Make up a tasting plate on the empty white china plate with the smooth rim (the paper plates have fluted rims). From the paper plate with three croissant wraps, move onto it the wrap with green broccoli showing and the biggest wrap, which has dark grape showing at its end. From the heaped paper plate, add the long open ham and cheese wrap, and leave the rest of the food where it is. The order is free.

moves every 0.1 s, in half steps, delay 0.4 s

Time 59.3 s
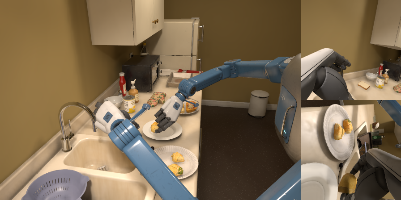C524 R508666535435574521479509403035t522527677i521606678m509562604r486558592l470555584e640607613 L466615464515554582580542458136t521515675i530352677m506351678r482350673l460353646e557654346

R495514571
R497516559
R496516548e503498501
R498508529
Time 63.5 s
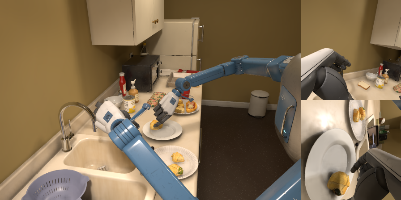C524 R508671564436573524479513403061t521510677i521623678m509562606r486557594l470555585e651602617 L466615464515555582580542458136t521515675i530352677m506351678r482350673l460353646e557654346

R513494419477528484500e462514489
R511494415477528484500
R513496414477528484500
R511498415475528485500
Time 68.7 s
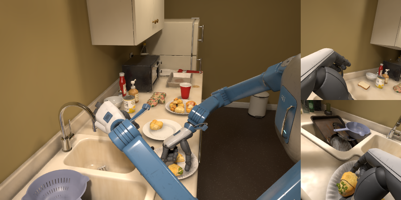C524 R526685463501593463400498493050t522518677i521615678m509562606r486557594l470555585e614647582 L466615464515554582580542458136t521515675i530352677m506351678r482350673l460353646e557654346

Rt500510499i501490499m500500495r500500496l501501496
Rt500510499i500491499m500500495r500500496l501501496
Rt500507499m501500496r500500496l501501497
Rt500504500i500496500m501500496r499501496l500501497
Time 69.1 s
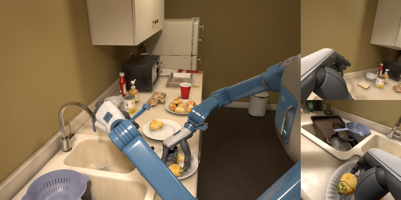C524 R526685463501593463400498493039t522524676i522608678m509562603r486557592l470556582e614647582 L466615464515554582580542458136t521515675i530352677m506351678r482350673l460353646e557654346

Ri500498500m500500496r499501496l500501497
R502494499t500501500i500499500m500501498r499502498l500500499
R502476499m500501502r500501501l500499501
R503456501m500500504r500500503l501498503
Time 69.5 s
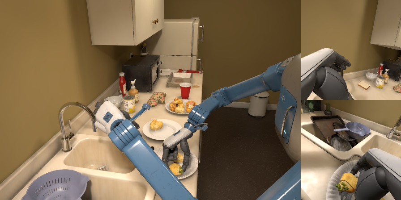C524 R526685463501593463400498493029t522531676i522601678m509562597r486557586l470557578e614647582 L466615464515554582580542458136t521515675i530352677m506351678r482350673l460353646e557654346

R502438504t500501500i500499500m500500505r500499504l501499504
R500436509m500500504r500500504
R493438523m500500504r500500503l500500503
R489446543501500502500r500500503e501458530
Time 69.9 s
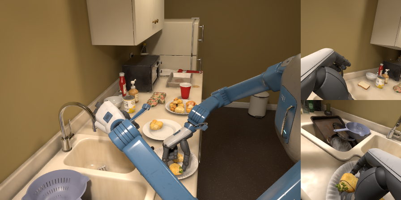C524 R526682463500593463400498493031t522530676i521602678m509562596r486558585l469557577e613645583 L466615464515554582580542458136t521515675i530352677m506351678r482350673l460353646e557654346

R481464573500500504500m500500502l501499502
R475478598499500507500
R472490615499500507500m500500502r500500501
R470492616499500507500
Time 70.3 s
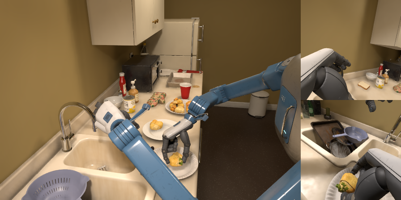C524 R525670466500593463400498494032t521529676i521603678m509562601r486558590l469556581e612639586 L466615464515554583580542458136t521515675i530352677m506351678r482350673l460353646e557654346

R471494613499500507500i500499500l500500501
R470494611499500507500e554460545
R470494611499500507500r500500501e553460542
R469492614499502507500e547462535
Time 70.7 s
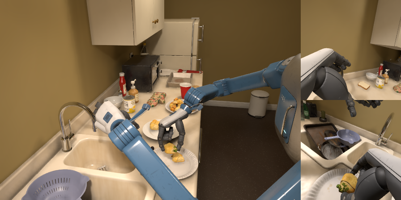C524 R519666485496593463400493493032t521529676i521603678m509562603r486558592l470556583e623631598 L466615464515554583580542458136t521515675i530352677m506351678r482350673l460353646e557654346

R471494613499502507500t500501500
R470494611500502509500
R472498606500500509500
R474502596499500507500
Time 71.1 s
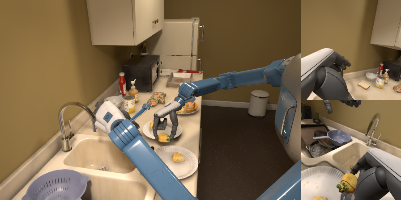C524 R513665508492592462401488493032t521529676i521604678m509562604r486558592l470556584e634623606 L466615464515554583580542458136t521515675i530352677m506351678r482350673l460353646e557654346

R477508583
R480512571
R483516559
R487516548
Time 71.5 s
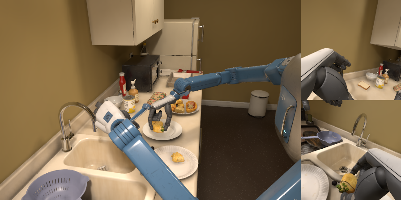C524 R506665530487591462402483493033t521529677i521604678m509562604r486558593l470556584e642618611 L466615464515554582580542458136t521515675i530352677m506351678r482350673l460353646e557654346

R493510528
R500502509
hold
hold
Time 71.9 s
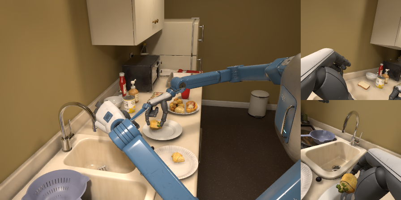C524 R502668544486591461402482493033t521529677i521604678m509562604r486558593l470556584e643617611 L466615464515555582580542458136t521515675i530352677m506351678r482350673l460353646e557654346

hold
hold
hold
R500496496
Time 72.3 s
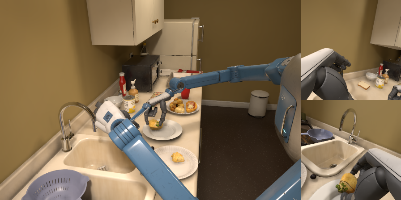C524 R502669547486591461402482493033t521529677i521604678m509562604r486558593l470556584e644617611 L466615464515555582580542458136t521515675i530352677m506351678r482350673l460353646e557654346

hold
hold
hold
R503516496
R503536496
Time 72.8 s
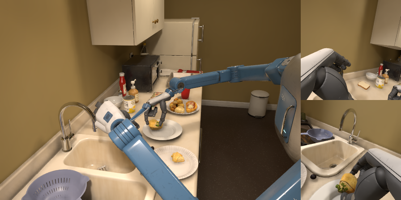C524 R501669546486591461402482493033t521529677i521604678m509562604r486558593l470556584e643617611 L466615464515555582580542458136t521515675i530352677m506351678r482350673l460353646e557654346

R503548496e489516492
R501542497
R501534497
R503528496
R503514496
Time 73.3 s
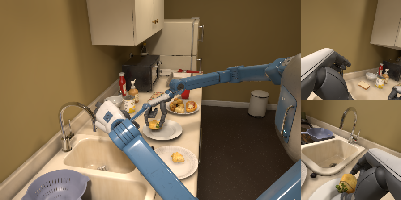C524 R501674546486591461402482493033t521529677i521604678m509562604r486558593l470556584e643619611 L466615464515555582580542458136t521515675i530352677m506351678r482350673l460353646e557654346

hold
R502496499
hold
hold
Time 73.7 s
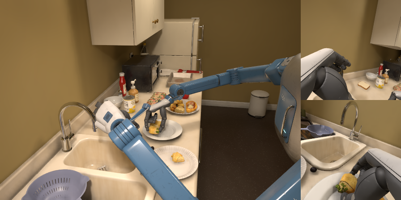C524 R501681546486591461402482493033t521529677i521604678m509562604r486558593l470556584e643621610 L466615464515555582580542458136t521515675i530352677m506351678r482350673l460353646e557654346

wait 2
Rt500498500i500502500
Rt500492500i500508500m499500501r500500501l500500501
Rt500489500i500512500m499500502
Rt500491500
Rm500500501
Rt500498500
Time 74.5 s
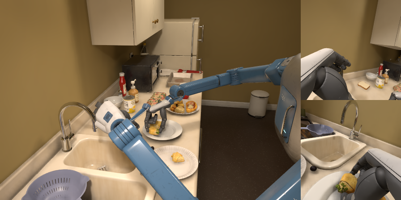C524 R501681546486591461402482493035t521527677i521605678m509562604r486558593l470556584e643621610 L466615464515555582580542458136t521515675i530352677m506351678r482350673l460353646e557654346

hold
hold
hold
R505478497
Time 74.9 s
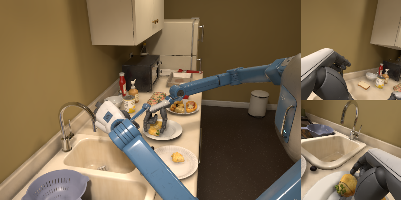C524 R501681546486591461402482493051t521517677i521616678m509562606r486558593l469555585e643621610 L466615464515555582580542458136t521515675i530352677m506351678r482350673l460353646e557654346

R509454496
R514428496
R516420492
R517426494
R513440494
R507466497
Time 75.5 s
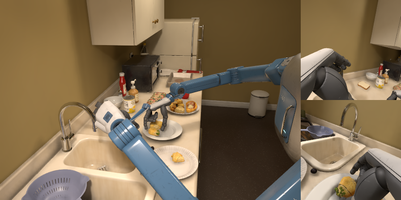C524 R503674546486591461402482493051t521516677i521616678m509562606r486558593l469555585e644618611 L466615464515555582580542458136t521515675i530352677m506351678r482350673l460353646e557654346

hold
R501496497500500500500
hold
R503496496
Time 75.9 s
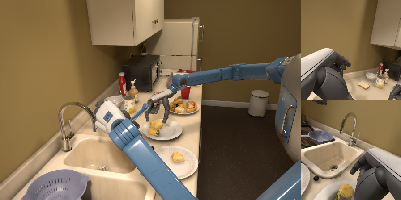C524 R505662545486591462402482493051t521516677i521616678m509562606r486558593l469555585e646614613 L466615464515555582580542458136t521515675i530352677m506351678r482350673l460353646e557654346

hold
hold
hold
R501488497e490490498 L501488497e496490506
R501474497e490474498 L501474497e496474506
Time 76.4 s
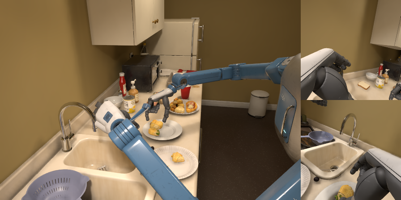C524 R505662545486591462402482493051t521516677i521616678m509562606r486558593l469555585e646614613 L466615464515555582580542458136t521515675i530352677m506351678r482350673l460353646e557654346

R502454499e492462497 L503454496e496458506
R505444497e492458497 L505444496e494450505
R505442496e490458498 L505442496e492450506
R503450496e489462496 L503450496e494454507
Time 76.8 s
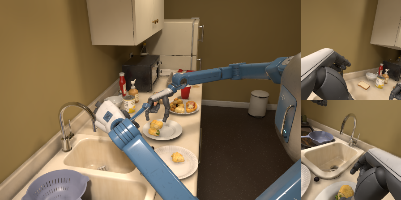C524 R505660545486591461402482493051t521516677i521616678m509562606r486558593l469555585e646611613 L466613464515554583580542458136t521515675i530352677m506351678r482350673l460353646e557652346

R499456498e489462496 L501456497e497456508
R499456498e489460496 L499456498e497454508
R501458497e491462495 L501460497e498456505
R503472496e491472495 L503472496e503466505
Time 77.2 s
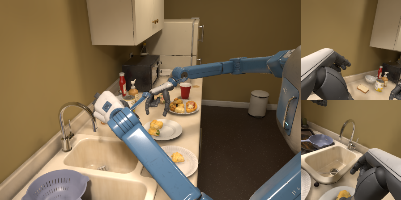C524 R505649545486591462402482493051t521516677i521616678m509562606r486558593l469555585e646602613 L466602464515555582580542457136t521515675i530352677m506351678r482350673l460353646e556642346

hold
hold
L502500499
hold
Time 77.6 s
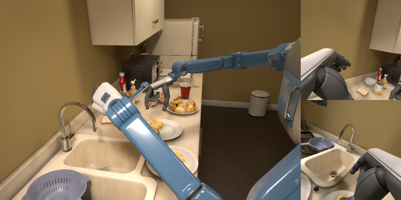C524 R505642546486591462402482493051t521516677i521616678m509562606r486558593l469555585e646594613 L466595464515555582580542457136t521515675i530352677m506351678r482350673l460353646e557634346

hold
Ri500501500
Rt522508501i501514499m500500508r500499502
Rt560542491i505544491m498515545r500497521l501499509
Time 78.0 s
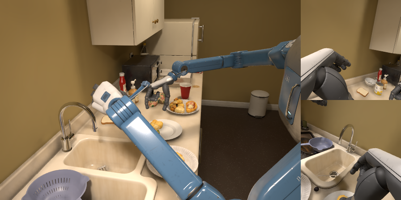C524 R505642545486591461402482493051t521516677i521616678m509562606r486558593l469555585e646593613 L466595464515555582580542458136t521515675i530352677m506351678r482350673l460353646e557634346

Rt574574468i509566476m496576571r495533566l495512543
Rt548595444i511559470m498638537r490606567l481560561
Rt498590438i511539472m500633486r490646513l470607529
Rt478557459i507518483l476596493
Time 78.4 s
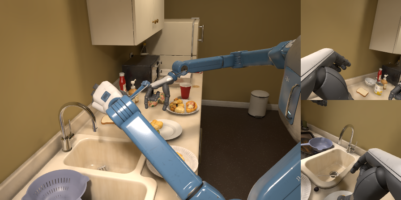C524 R505642545486591462402482493049t551529677i523636676m508562624r486555600l470555587e646593613 L466595464515555582580542458136t521515675i530352677m506351678r482350673l460353646e557634346

R504496498t486520486i504506494m501516487r500531483l494547481
Rt496502500i500489509m500493506r500501499l501516487
Rt503497502i497458521m500468519r501486510l503502498
Rt502496504i496433512m501438517r503457515l505479510
